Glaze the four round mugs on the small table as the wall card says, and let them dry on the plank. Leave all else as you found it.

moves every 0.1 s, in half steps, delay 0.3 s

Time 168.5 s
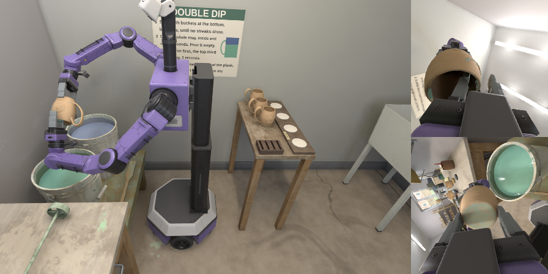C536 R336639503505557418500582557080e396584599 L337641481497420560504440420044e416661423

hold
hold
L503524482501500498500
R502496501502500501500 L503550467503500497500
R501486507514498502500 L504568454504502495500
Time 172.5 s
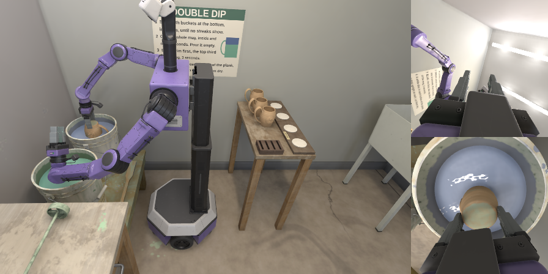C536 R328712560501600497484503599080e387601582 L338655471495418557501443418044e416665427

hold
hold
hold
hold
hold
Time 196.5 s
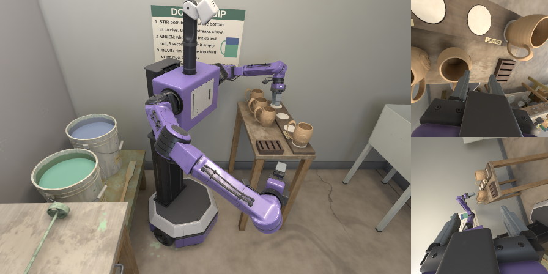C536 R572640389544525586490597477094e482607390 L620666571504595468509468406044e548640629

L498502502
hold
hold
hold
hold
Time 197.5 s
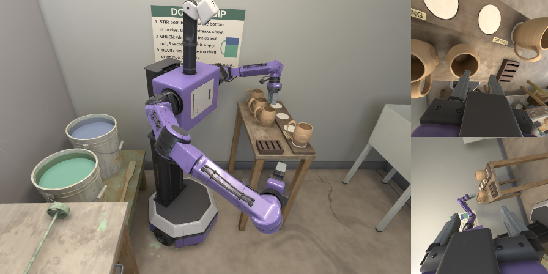C536 R572640389544525586490597477094e482607390 L617667575505595469514469406044e544642629

L506586478e496530489
L504572481500500500500e498522490
L503558483e498518492
L500538488
L501518494
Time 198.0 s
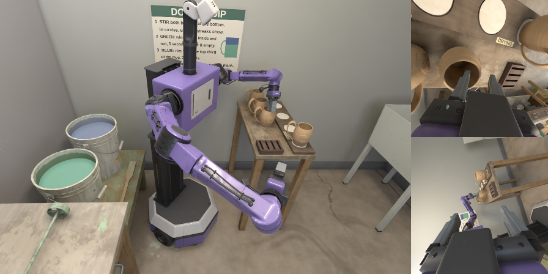C536 R572640389544525586490597477094e482607390 L618681572504595468513468406044e543646628

L500506498
L500500500500500500460
L500500500500500500460
L500500500500500500465
L500500500
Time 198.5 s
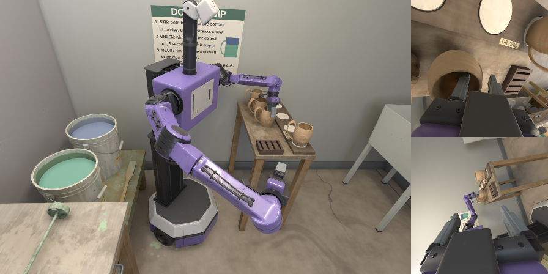C536 R572640389544525586490597477094e482607390 L619689570504595469513468406044e543648627

hold
hold
hold
hold
L500470500
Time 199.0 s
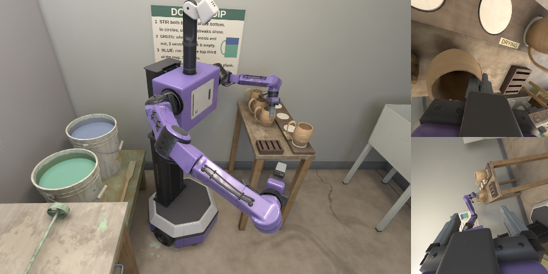C536 R572640389544525586490597477094e482607390 L619689570504595468513468406010e543648627

L498438500502498500500
L498400500e518466508
L498378498e528460506
L499366496502502498500
L502366489500504498500
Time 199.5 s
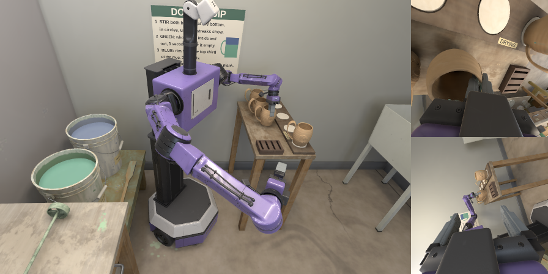C536 R572640389544525586490597477094e482607390 L619685570504595468513468406010e544647627

L503374473498508500500
L505382456496510501500
L508392431494516501500
L511402414494520501500
L511412406492522502500
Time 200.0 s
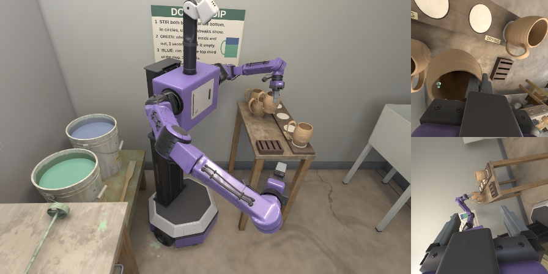C536 R572640389544525586490597477094e482607390 L619659568504595468512468406010e550637629

L510420410492520502500
L508438429494514499500
L504458452496510499500
L503476475
L500486488
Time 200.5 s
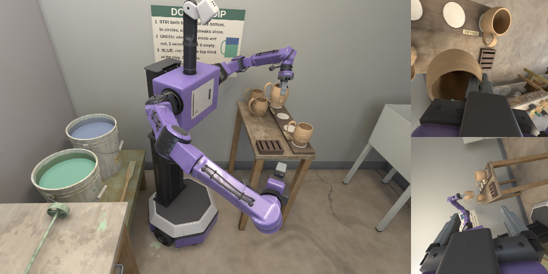C536 R572640389544525586490597477094e482607390 L621639551498593463500463407010e565620624

L501494496500502500500
L500496498
hold
hold
hold
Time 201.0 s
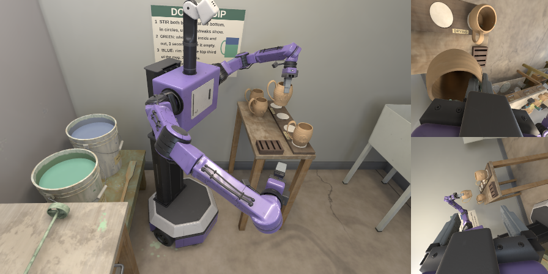C536 R572640389544525586490597477094e482607390 L622634545497592461496461408010e569615621

B500500499
B500500496
B500500491
B500500485
B500500479
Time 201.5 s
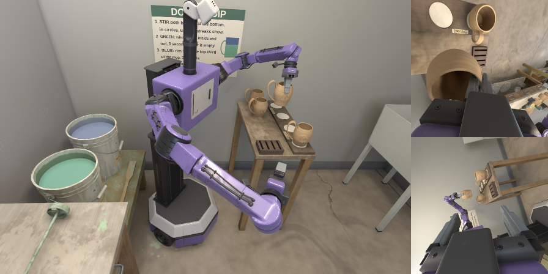C536 R572640389544525586490597477094e482607390 L622634544497592461495461408010e569615621

R497500497 B500500475
B500500470
B500500466
L499498498 B500500461
B500500457
